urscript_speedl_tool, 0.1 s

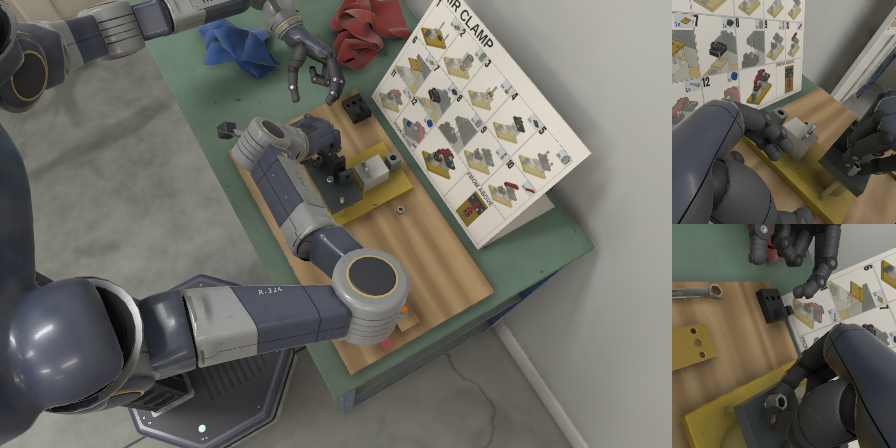R -52 929 504, 19 98 -9, 44 0 90, 0, tips 15 36 124, 16 59 125, 6 44 66, -10 41 58, -22 41 53. L -63 910 633, -8 46 -88, -100 0 9, 51, tips 15 -14 124, 23 -79 125, 7 -80 126, -10 -40 65, -21 -39 59. Base. Camera 1049, -2 93 37, 100 2 0

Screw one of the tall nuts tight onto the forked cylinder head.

speedl(in_tool([0.001, 0.006, 0.000, 0.39, -0.01, 1.89]), a=5) # right
rq_move(255) # right
set_thumb([0.000, 0.000, 0.000]) # right
set_index([0.000, 0.000, 0.000]) # right
set_middle([0.000, 0.001, -0.012]) # right
set_ring([0.000, 0.000, 0.000]) # right
set_little([-0.003, 0.008, -0.017]) # right
speedl(in_tool([0.000, 0.000, 0.000, 0.00, 0.00, 0.00]), a=5) # left
rq_move(121) # left
set_thumb([0.000, 0.000, 0.000]) # left
set_index([0.000, 0.000, 0.000]) # left
set_middle([0.000, 0.000, 0.000]) # left
set_ring([0.000, 0.000, 0.000]) # left
set_little([0.000, 0.000, 0.000]) # left
set_base([0.000, 0.000, 0.00])
